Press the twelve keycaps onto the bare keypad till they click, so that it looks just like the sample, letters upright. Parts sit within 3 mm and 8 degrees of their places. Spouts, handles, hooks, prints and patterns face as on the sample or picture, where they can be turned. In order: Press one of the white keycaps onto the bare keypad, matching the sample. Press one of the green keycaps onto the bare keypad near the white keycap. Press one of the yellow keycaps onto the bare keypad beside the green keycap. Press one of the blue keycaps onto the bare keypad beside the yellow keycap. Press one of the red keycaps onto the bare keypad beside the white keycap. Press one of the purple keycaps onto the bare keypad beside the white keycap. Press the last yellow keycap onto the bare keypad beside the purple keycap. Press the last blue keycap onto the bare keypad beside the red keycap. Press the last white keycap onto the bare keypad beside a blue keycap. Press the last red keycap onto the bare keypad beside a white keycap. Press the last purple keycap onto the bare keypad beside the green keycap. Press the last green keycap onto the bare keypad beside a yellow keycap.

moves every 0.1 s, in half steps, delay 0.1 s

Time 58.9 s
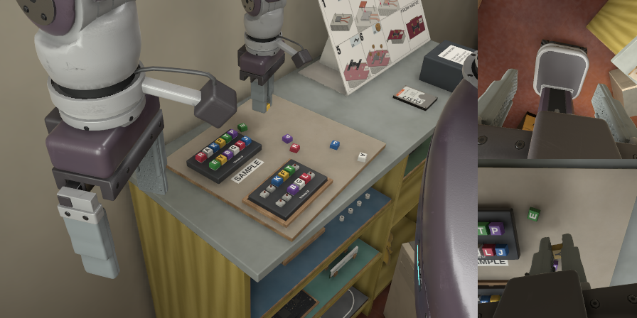C540 R512659474499600501543499590014e535545443 L476595338501600499530500595094e517489310

R518494372497414500500
R518496370497412500500
R517500371498412499500
R518504372498414499500
R517506381498418499500e479498436 Le500498500
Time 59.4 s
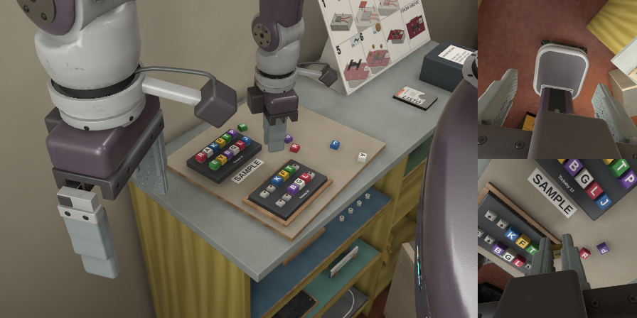C540 R516658442500600500468499595014e528533432 L476595338501600499530500595094e517489310

R516508391498426499500e500506422 Le499498502
R514510414500442500500e511512427 Le499498502
R512510439500458500500e511512447 Le497498500
R507506468500478500500e504508475 Le497498500
R503502487e496504492
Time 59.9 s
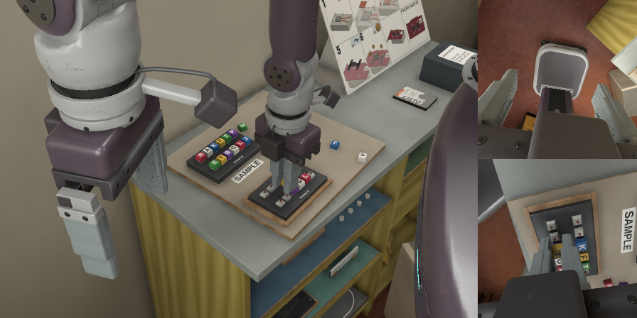C540 R519661420500600500425500566014e527534415 L476595338501600500530500595094e517489310

Re494502501
hold
R503500500500500500500e490502510 Le501500498
R503506500e486508512
R501516498
